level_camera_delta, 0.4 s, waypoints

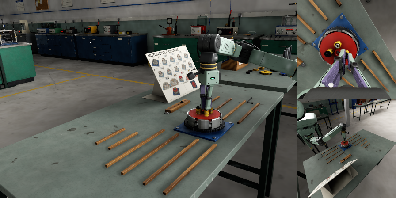R 223 354 964, 0 100 0, 19 0 -98, 5. Base. Camera 468, -1 31 95, 100 4 0

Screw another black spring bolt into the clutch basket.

R497500500500605500502 B500500500
